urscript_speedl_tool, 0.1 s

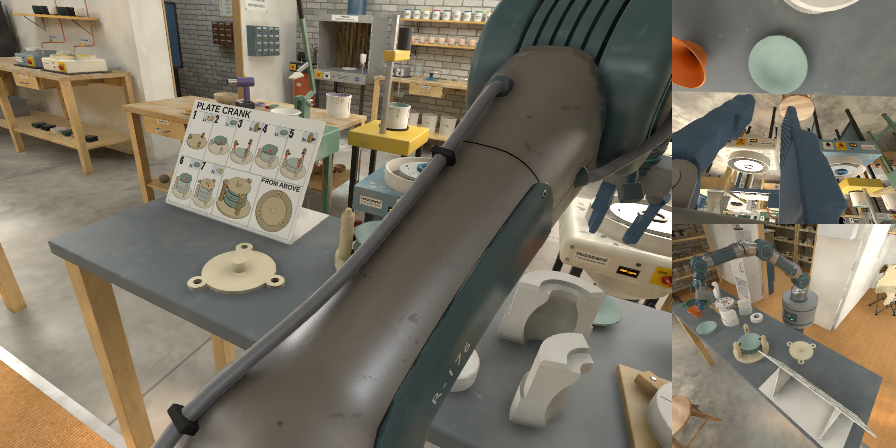R 481 276 578, 21 93 29, -72 -5 69, 37. Base. Camera 1316, 3 46 89, 100 -6 0

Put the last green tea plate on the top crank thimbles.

speedl(in_tool([0.007, 0.001, 0.013, 0.04, 0.04, 0.22]), a=5)
rq_move(150)
set_base([0.000, 0.000, 0.00])
